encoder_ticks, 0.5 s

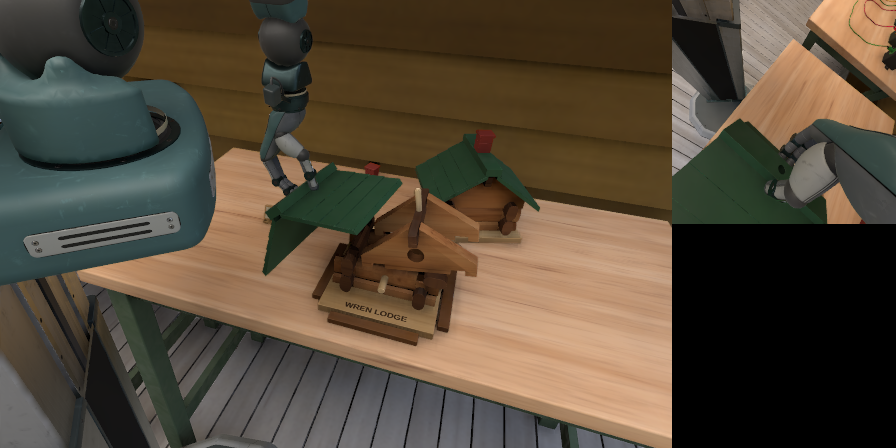R joints -41 31 137 12 -90, 308 174 1016, 40 -45 -80, -53 60 -60, 25, tips 16 26 124, 22 66 125, 5 66 126. Torso joints 834. Base. Camera 132 -428 1375, 30 76 -57, 93 -35 2
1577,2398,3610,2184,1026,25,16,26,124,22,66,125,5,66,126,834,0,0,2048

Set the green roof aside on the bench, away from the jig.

1527,2374,3597,2210,1102,11,18,58,112,21,45,118,4,54,121,834,0,0,2048
